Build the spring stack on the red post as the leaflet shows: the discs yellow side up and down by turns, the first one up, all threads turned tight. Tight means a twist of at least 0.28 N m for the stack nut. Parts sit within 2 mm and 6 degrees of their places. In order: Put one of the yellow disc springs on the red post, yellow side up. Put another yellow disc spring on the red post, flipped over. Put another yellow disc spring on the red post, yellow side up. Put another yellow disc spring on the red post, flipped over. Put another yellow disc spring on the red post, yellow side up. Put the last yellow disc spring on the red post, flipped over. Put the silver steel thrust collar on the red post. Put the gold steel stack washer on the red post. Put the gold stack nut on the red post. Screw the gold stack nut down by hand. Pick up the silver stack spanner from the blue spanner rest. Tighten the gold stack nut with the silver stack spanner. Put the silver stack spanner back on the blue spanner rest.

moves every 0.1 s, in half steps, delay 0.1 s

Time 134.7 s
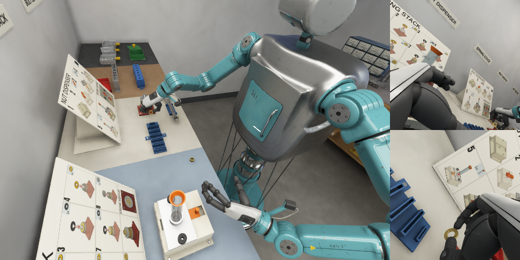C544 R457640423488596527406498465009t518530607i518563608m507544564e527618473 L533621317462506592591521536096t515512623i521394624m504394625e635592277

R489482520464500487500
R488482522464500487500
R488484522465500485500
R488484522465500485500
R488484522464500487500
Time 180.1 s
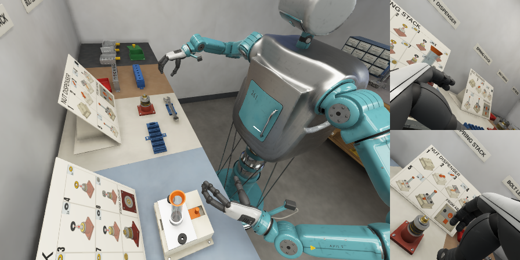C544 R473609470465593487413463467045t515517624i521577625m504577626e569589525 L533621317462506592591521536096t515512623i521394624m504394625e635592277

done
